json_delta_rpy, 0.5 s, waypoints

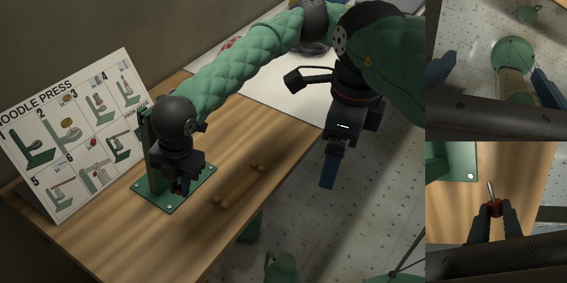R 749 306 136, 0 0 -100, -100 -6 0, 19. L 445 312 377, 0 0 -100, 0 -100 0, 110. Base. Camera 433 799 821, 31 -66 -68, -91 -42 0

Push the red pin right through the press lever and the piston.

{"right": {"position": {"x": 10.9, "y": -76.8, "z": 93.0}, "rotation": {"roll": 0.2, "pitch": 0.2, "yaw": 42.4}, "grip": 0.08}, "left": {"position": {"x": 0.0, "y": 0.0, "z": 0.1}}}
